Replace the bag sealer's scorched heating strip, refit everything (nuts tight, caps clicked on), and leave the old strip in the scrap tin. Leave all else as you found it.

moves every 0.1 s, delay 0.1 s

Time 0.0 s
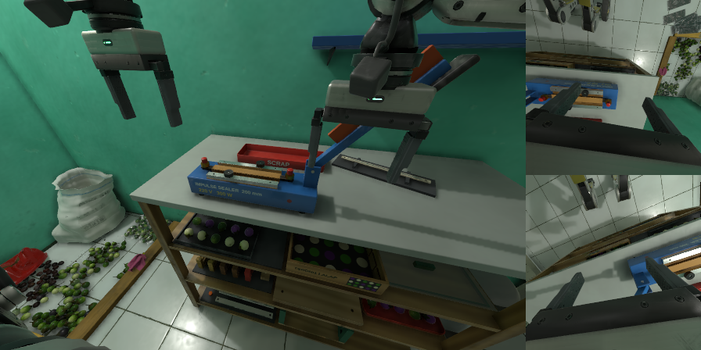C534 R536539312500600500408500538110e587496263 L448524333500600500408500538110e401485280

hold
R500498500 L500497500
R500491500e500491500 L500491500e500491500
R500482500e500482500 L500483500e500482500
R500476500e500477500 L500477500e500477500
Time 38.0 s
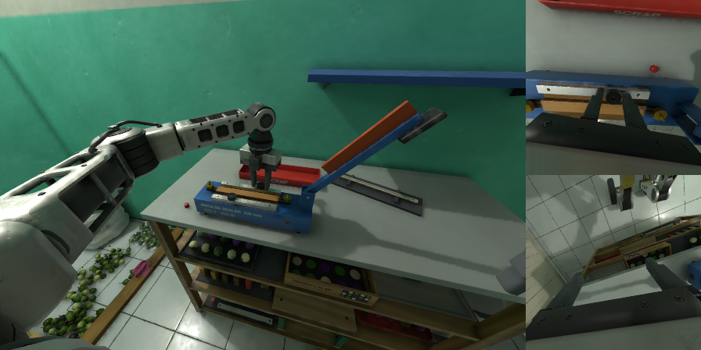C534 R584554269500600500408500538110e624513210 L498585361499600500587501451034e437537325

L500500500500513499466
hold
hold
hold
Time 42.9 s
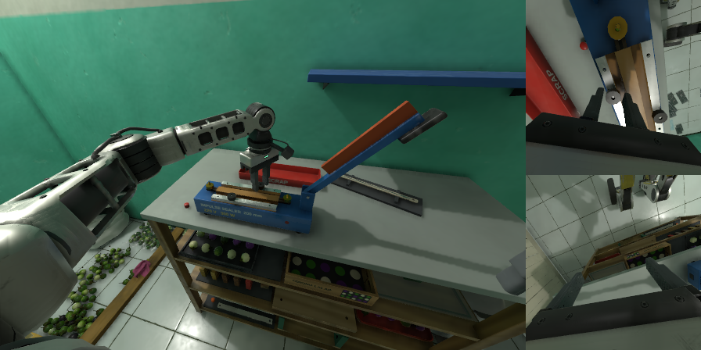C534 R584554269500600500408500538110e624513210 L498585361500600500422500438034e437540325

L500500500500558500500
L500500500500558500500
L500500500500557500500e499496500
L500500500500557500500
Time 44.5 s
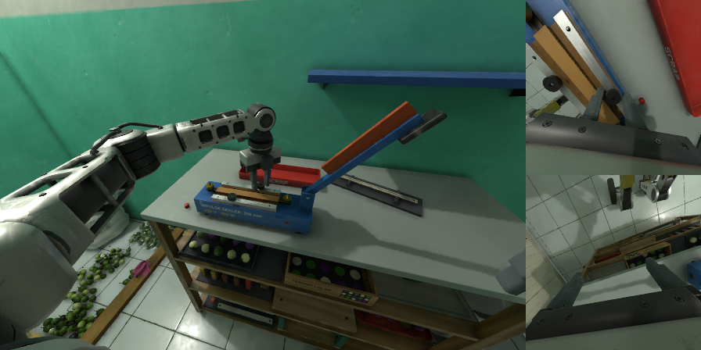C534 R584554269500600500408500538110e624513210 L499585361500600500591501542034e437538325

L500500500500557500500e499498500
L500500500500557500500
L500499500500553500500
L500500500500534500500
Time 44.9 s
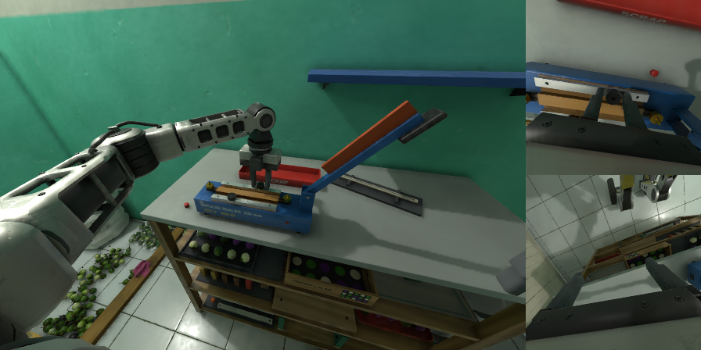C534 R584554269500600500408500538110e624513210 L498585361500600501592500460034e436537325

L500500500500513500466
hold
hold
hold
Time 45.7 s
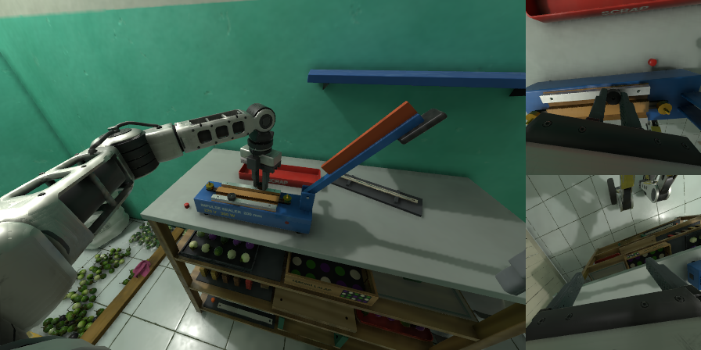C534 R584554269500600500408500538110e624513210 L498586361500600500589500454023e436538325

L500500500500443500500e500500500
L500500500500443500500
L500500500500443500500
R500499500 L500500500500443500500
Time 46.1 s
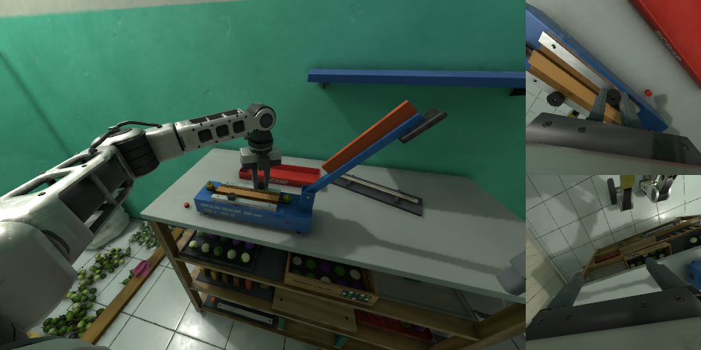C534 R584554269500600500408500538110e624513210 L498585361499600500594500534023e437537325

L500500500500442500500e500499500
L500500500500442500500
L500500500500443500500
L500500500500443500500
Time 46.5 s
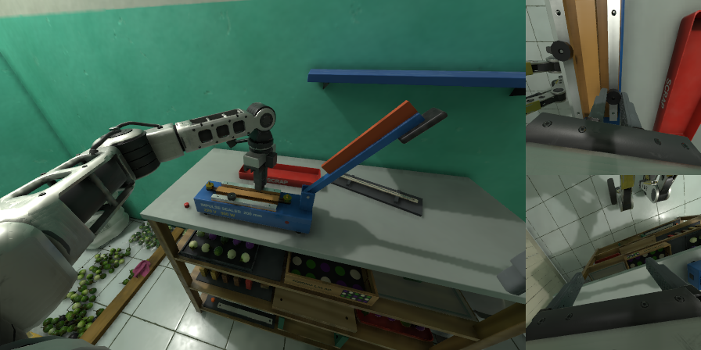C534 R584554268500600500408500538110e624513210 L499585361499600500536500593023e437537325

L500500500500442500500
L500500500500442500500e500501500
L500500500500443500500
L500500500500443500500
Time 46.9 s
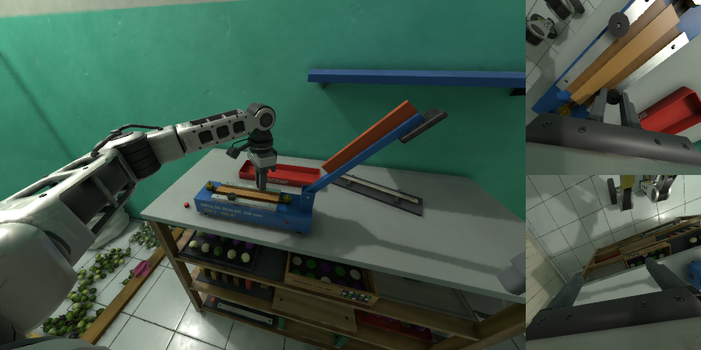C534 R584554268500600500408500538110e624513209 L499585361500600499454500589023e437539325

L500500500500443500500e500501500
L500500500500443500500
L500500500500442500500
L500500500500442500500e499499500
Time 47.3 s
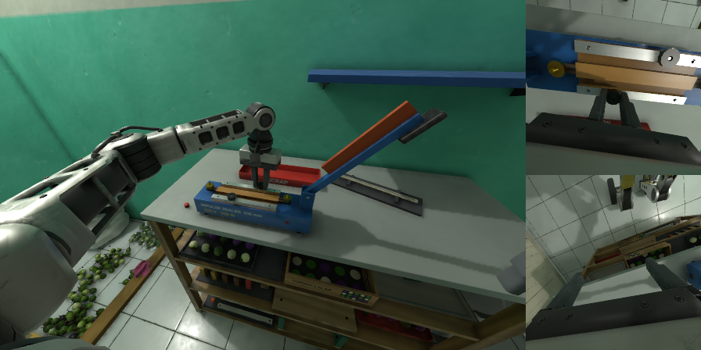C534 R584554269500600500408500538110e624513209 L499585361500600500403500525023e437540325

L500500500500443500500
L500500500500443500500
L500500500500443500500
L500500500500442500500
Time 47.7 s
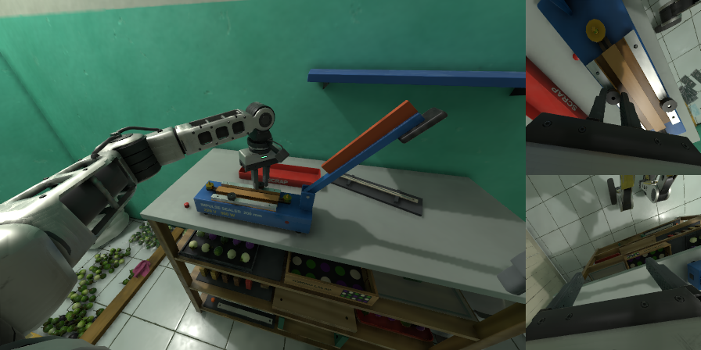C534 R584554268500600500408500538110e624513209 L498585361501600500417500444023e437540325

L500500500500442500500
L500500500500443500500e500500500
L500500500500447500500
L500500500500466500500
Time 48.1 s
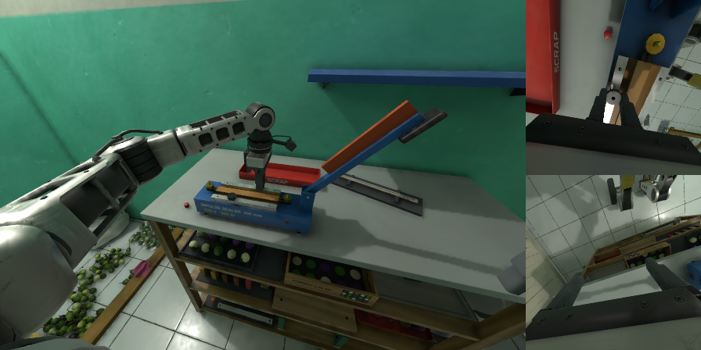C534 R584554269500600500408500538110e624513209 L499585361500600500486500401023e437541325

L500500500500487500500
hold
hold
L500500500500500500511
hold
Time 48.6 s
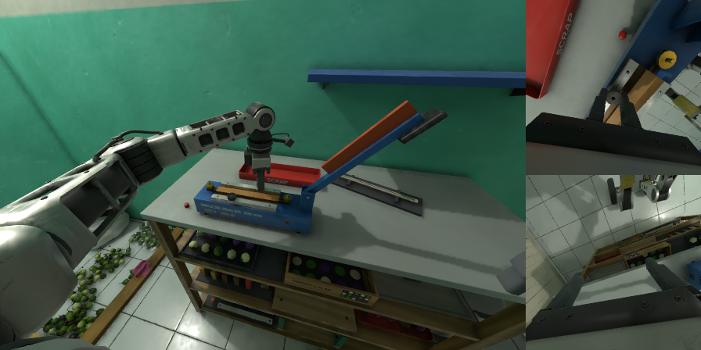C534 R584554268500600500408500538110e624513209 L498585361500600500507500400023e437541325

hold
hold
L500500500500504500500
L500500500500524500500
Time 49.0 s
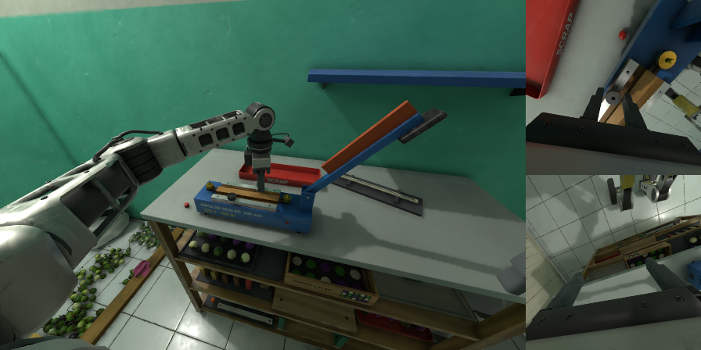C534 R584554268500600500408500538110e624513209 L499585361500600500507500400034e437541325

L500500500500545500500
L500500500500555500500
L500500500500557500500e500494501
L500500500500557500500
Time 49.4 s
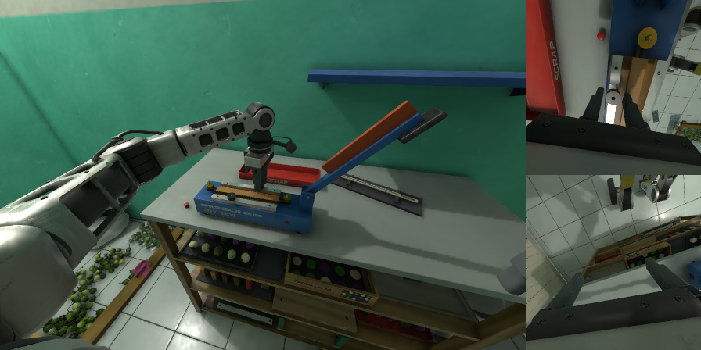C534 R584554268500600500408500538110e624513209 L499585361501600500454501411034e437541325

L500499500500557500500
L500500500500557500500
L500500500500557500500
L500500500500557500500e499495500
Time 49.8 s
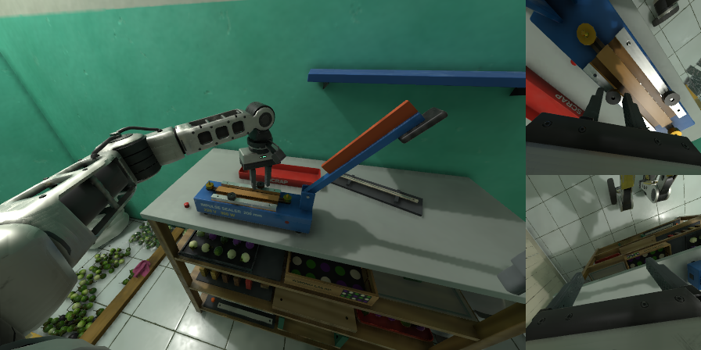C534 R584554268500600500408500538110e624513209 L498585361501600500403501475034e437540325

L500500500500558500500
L500500500500558500500
L500500500500557500500
L500500500500557500500
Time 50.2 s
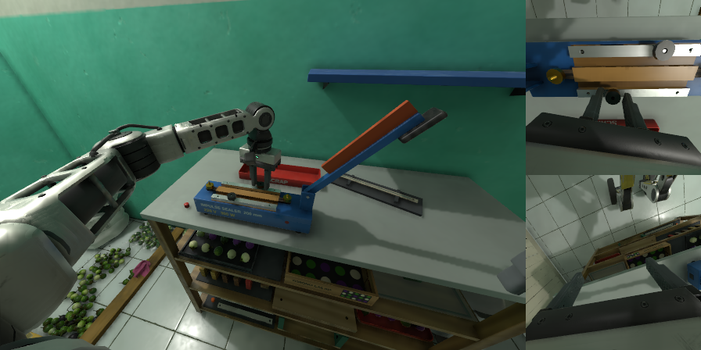C534 R584554268500600500408500538110e624513210 L498585361500600499417501556034e437539325

L500500500500557500500
L500500500500557500500e500497500
L500500500501558500500
L500500500501558500500
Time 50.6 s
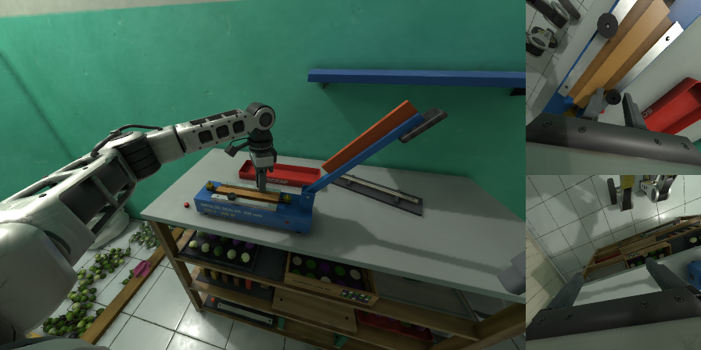C534 R584554268500600500408500538110e624513209 L498585361500600499487501599034e437539325

L500500500500557500500
L500500500500557500500e501496501
L500500500500557500500
L500500500500557500500
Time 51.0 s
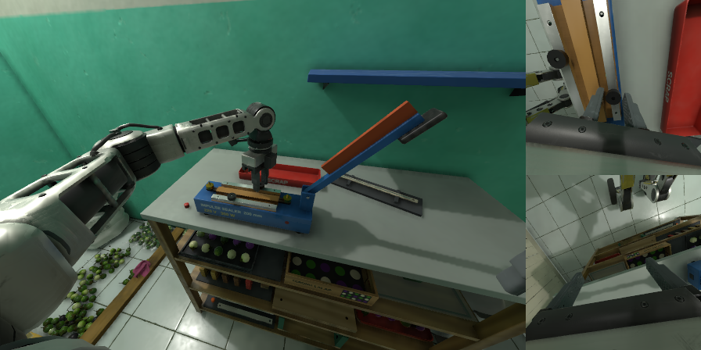C534 R584554268500600500408500538110e624513209 L499585361500600500566500575034e437538325

L500499500500557500500
L500500500500558500500e499496500
L500500500500558500500
L500500500500557500500
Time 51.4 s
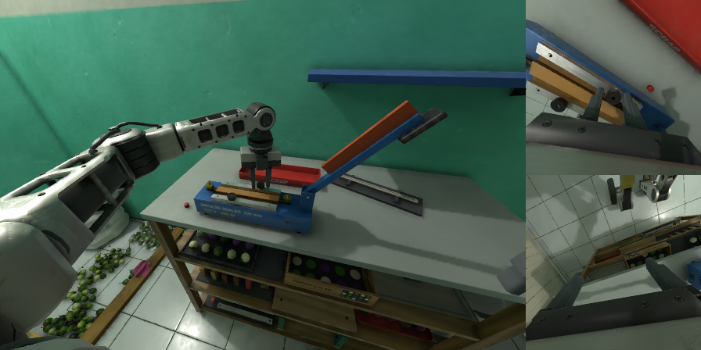C534 R584554268500600500408500538110e624513209 L499585361500600500600500501034e437537325

L500500500500553500500
L500500500500534500500
L500500500500513500466
hold
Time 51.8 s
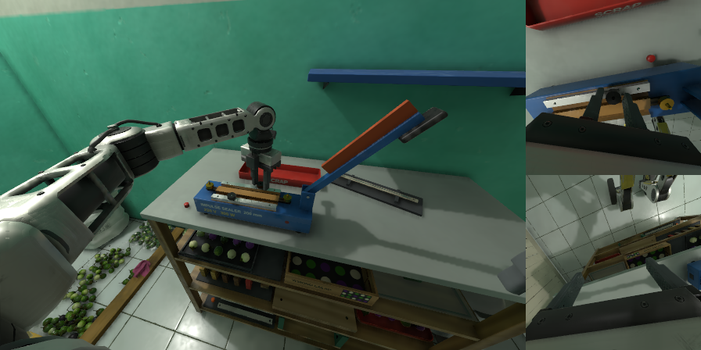C534 R584554268500600500408500538110e624513209 L498585361500600500576500435034e436537325

hold
hold
L500500500500496500500
L500500500500476500500
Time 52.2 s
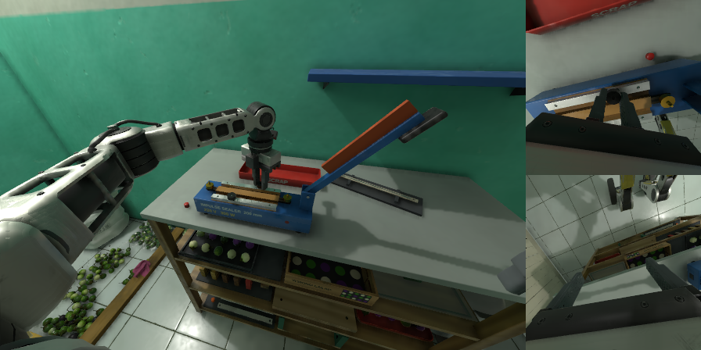C534 R584554268500600500408500538110e624513210 L498585361500600500575500434023e436537325

L500500500500455500500e500499500
L500500500500445500500
L500500500500443500500
L500500500500443500500
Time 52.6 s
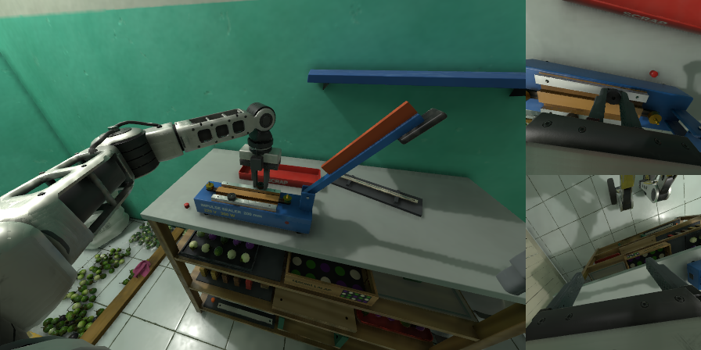C534 R584554269500600500408500538110e624513209 L499585361500600500598500482023e437537325

L500500500500443500500e500500500
L500500500500442500500
L500500500500442500500
L500500500500443500500e499499500
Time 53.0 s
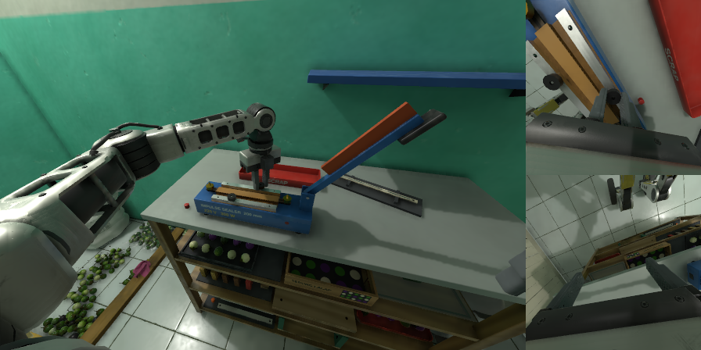C534 R584555269500600500408500538110e624513209 L499585361500600500578500562023e437538325

L500500500500443500500
L500500500500442500500
L500500500500442500500
L500500500500443500500
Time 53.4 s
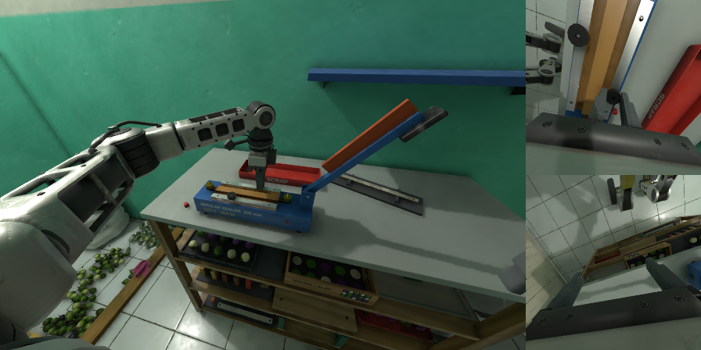C534 R584553268500600500408500538110e624513210 L499584361500600500505500600023e437537325

L500500500500443500500
L500500500500443500500e500499500
L500500500500443500500
L500500500500442500500
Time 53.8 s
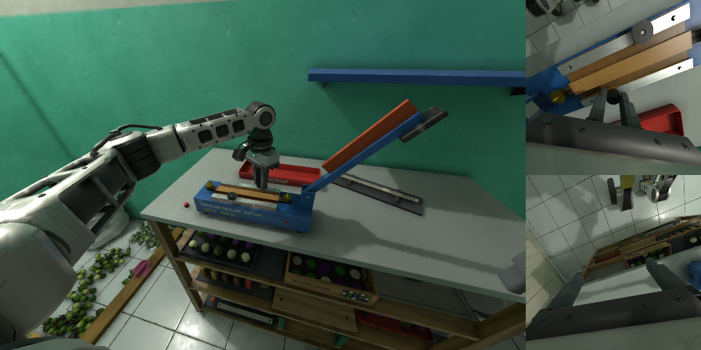C534 R584554268500600500408500538110e624513209 L499584361500600500429500570023e437539325

L500500500500442500500
L500500500500443500500e500500500
L500500500500443500500
L500500500500442500500
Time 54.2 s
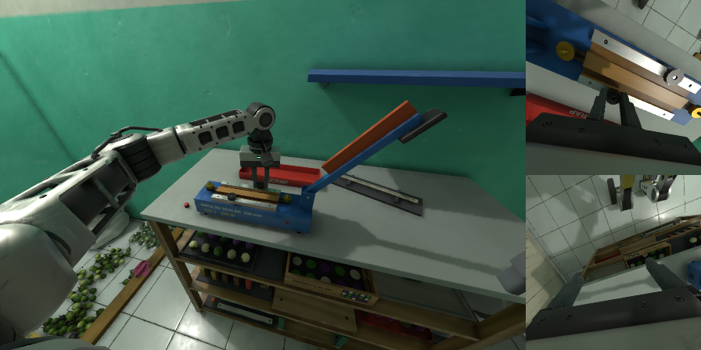C534 R584554268500600500408500538110e624513209 L499585361500600500400500494023e437540325

L500500500500442500500
L500500500500443500500e500501500
L500499500500443500500
L500498500500443500500
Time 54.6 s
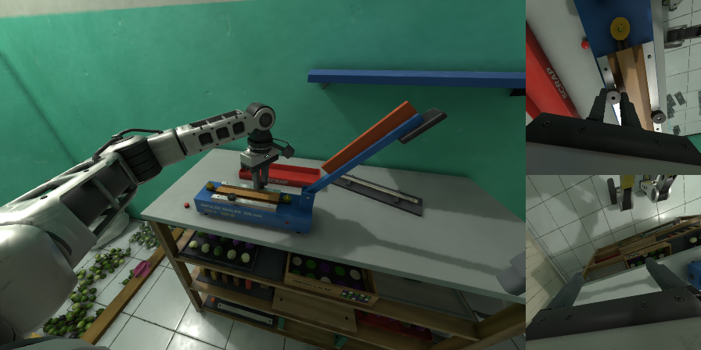C534 R584554268500600500408500538110e624513209 L499585361500600500439500421023e437540325

L500498500500446500500
L500499500500466500500
L500500500500487500500
hold
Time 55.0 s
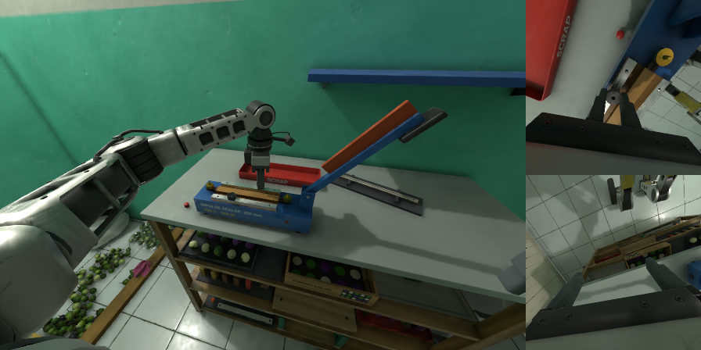C534 R584554268500600500408500538110e624513209 L499584361500600500505500400023e437541325

hold
L499491502500512500500e499493500
L498484505500524500500e501488501
L492487516500535500500e500489500
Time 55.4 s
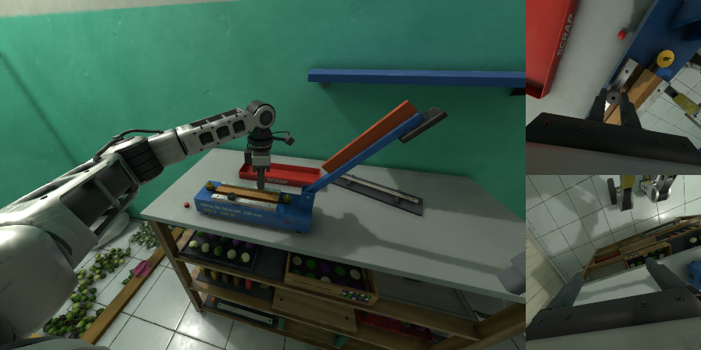C534 R584554268500600500408500538110e624513209 L498583361500600500501500400023e437541325

L487497527500543500500
L484508533500549500500
L484517533500552500500
L487527527501554500500
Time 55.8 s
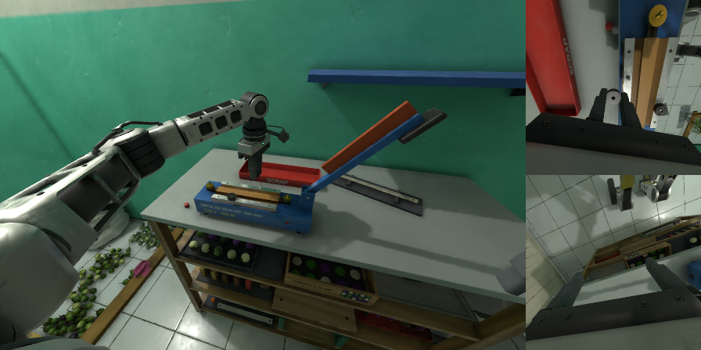C534 R584554268500600500408500538110e624513209 L494581371500600500444500417023e439538326

L490535520501555500500
L495539511501553500500e503511499
L498538504500549500500
L499529501500539500500
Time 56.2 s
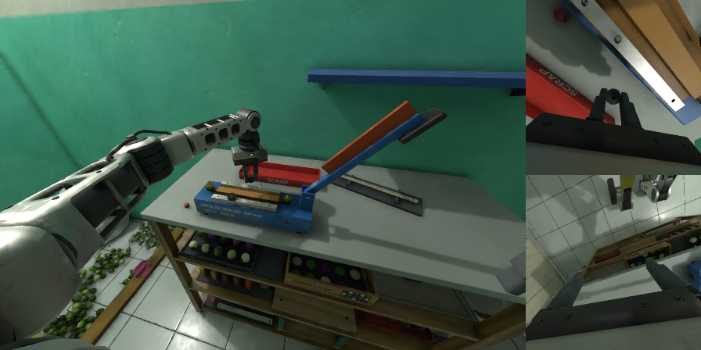C534 R584554268500600500408500538110e624513209 L489595380500600500402500481023e442542326

L500521500500527500500
L500512500500516500500
L500507500500510500500
L500503500
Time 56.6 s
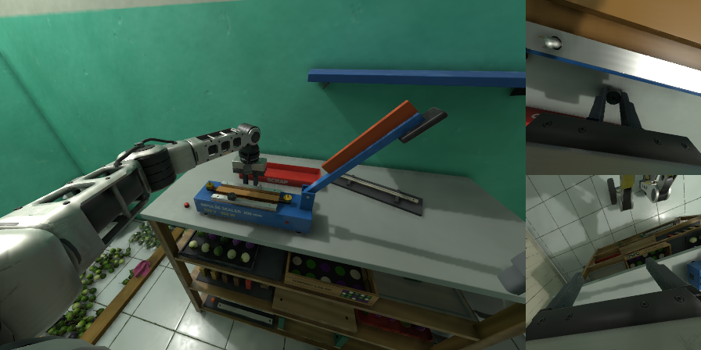C534 R584554268500600500408500538110e624513209 L489604380500600500403500524023e443545325

hold
L500501499500500500500
hold
L500501500
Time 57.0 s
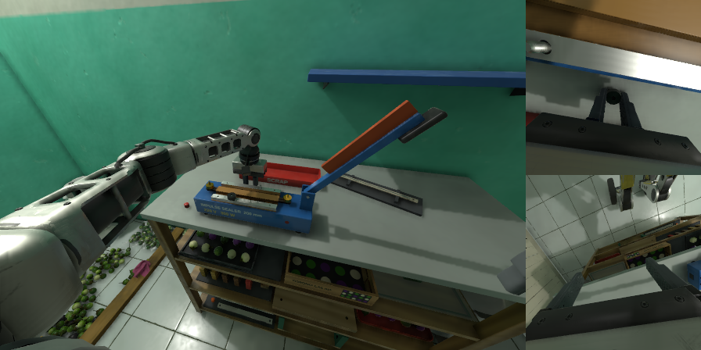C534 R584554268500600500408500538110e624513210 L489605381500600500404500528023e443546325

hold
L500501500500500500511
hold
hold
hold
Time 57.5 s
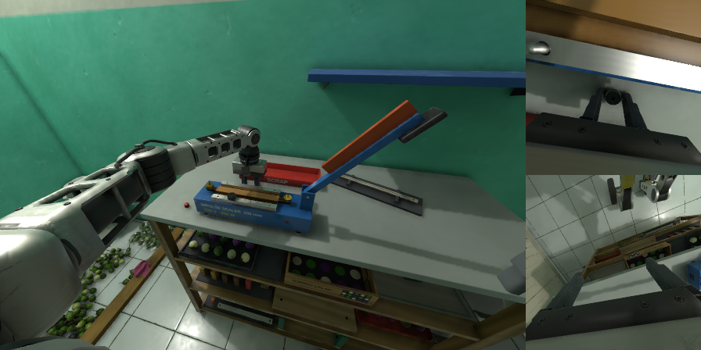C534 R584554268500600500408500538110e624513209 L489605380500600500404500528034e443546325

L500498500500501500500
L500491500500507500500
L501483500500515500500
L501479500500520500500
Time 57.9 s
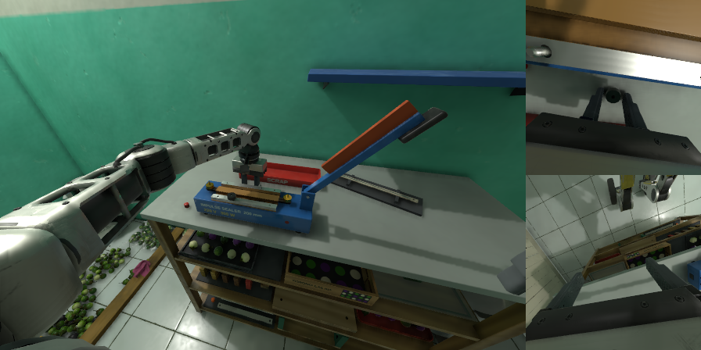C534 R584554268500600500408500538110e624513209 L489603380500600500406500535034e443545325

L500478500500521500503
L499476500500522500500
L499474499500525500500
L497469492500532500500
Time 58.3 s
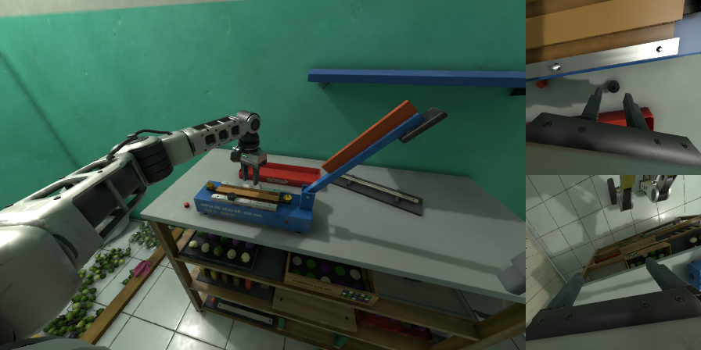C534 R584554268500600500408500538110e624513209 L489593380500600500423500563037e442541326

L494464483500540500500e481482499
L489467471500546500500
L485475462499548500500
L483485456499548501500
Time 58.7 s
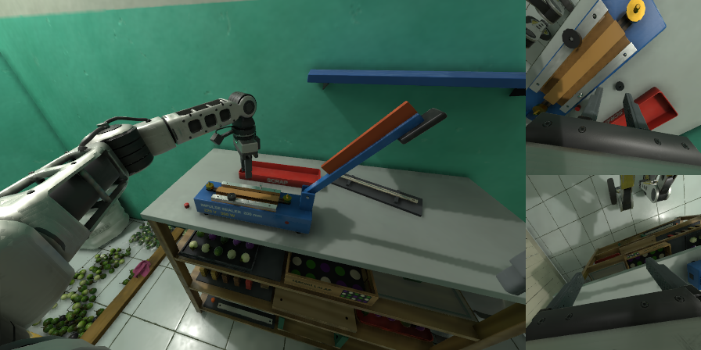C534 R584554269500600500408500538110e624513210 L486579371500600500473500596037e434535325

L483491454500547500500
L485498457499543500500
L487503464499538500500e474501488
L492509477499529500500e482500491
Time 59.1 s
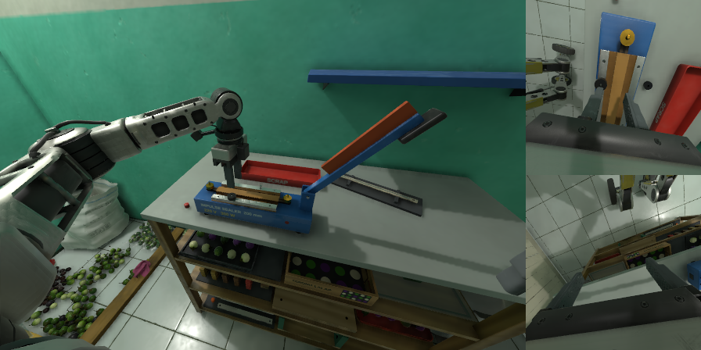C534 R584554268500600500408500538110e624513210 L479576353500600500538500592037e418535320

L496513490499519500500
L499510497499510500500
hold
hold
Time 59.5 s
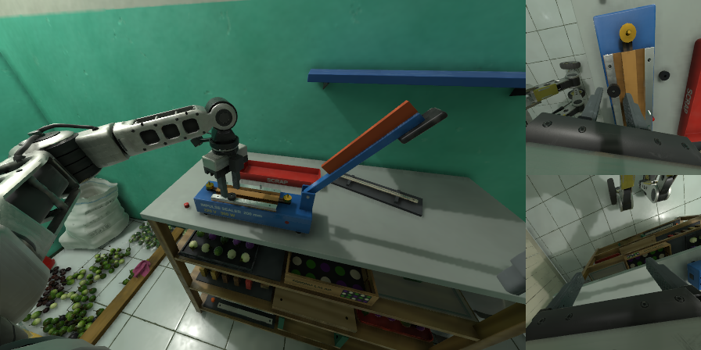C534 R584554268500600500408500538110e624513209 L477580348500600500560500580037e413536317

hold
L500503501501500500500
L500507501
L500511501
L500513500
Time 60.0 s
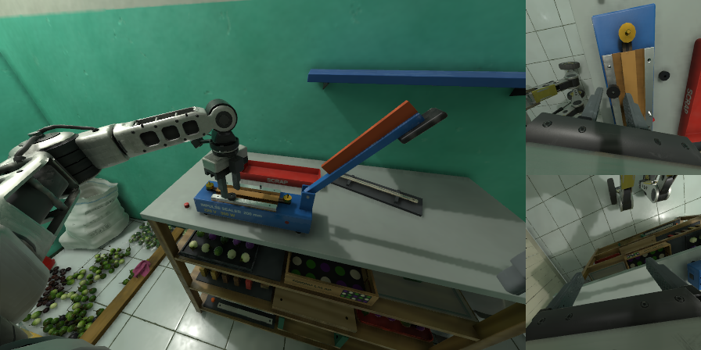C534 R584554268500600500408500538110e624513210 L477581349500600500560500580037e413536317

L500511500
L500507500
hold
hold
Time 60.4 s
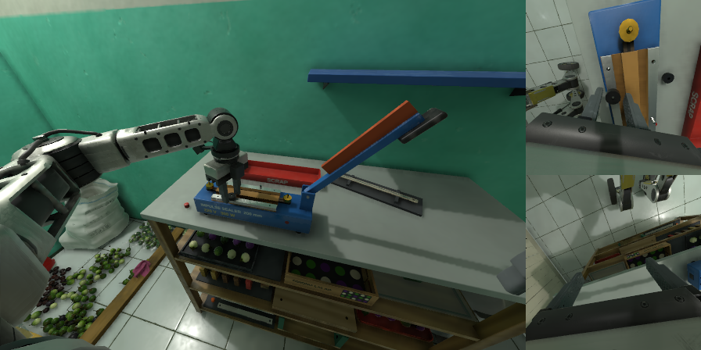C534 R584554268500600500408500538110e624513209 L477586349500600500560500580037e413538317

hold
L500500500500500500463
hold
hold
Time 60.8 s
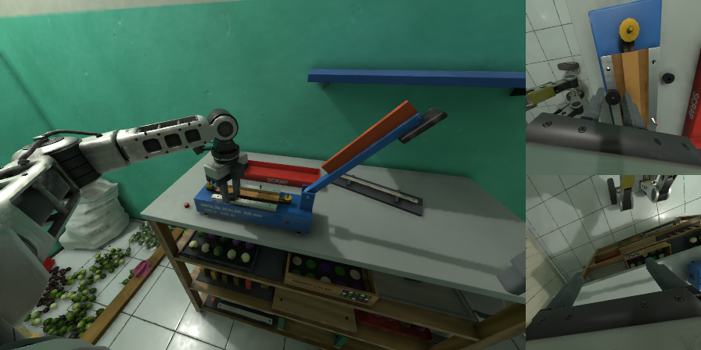C534 R584554268500600500408500538110e624513209 L477586349500600500560500580023e413538317

hold
L500500500500487500500
L500500500500465500500
L501500500500449500500
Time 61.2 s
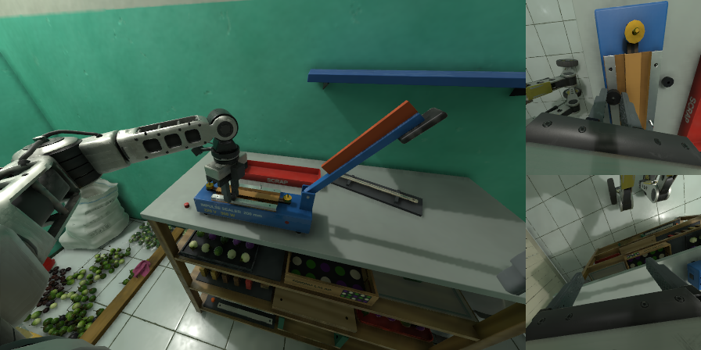C534 R584554268500600500408500538110e624513209 L477586349500600500548500588023e413538317

L501500500500444500500
L501500501500443500500e502500501
L500500501500443500500
L500500501500443500500
